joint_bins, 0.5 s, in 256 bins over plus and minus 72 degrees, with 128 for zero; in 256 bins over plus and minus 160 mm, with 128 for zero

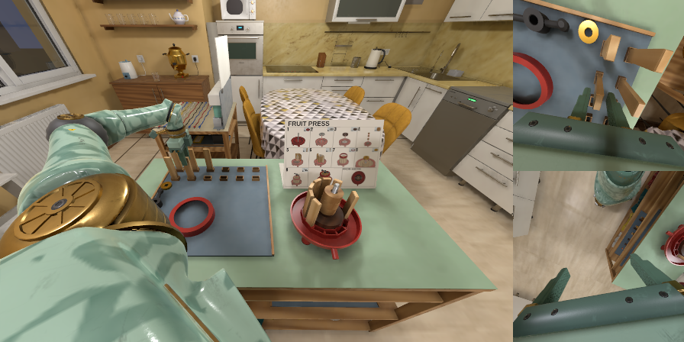R joints 132 59 -94 115 -112 133 -169, 390 -271 378, 0 0 -100, 0 100 0, 110. L joints 106 99 -109 69 -115 95 81, 284 721 124, 0 0 -100, 65 76 0, 30. Torso joints 309. Base. Head 50 40. Camera 132 65 564, 49 59 -64, 76 -64 0

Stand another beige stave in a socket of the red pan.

128 128 128 128 128 128 128 255 128 128 128 128 128 128 128 0 128 128 128 128 128 128
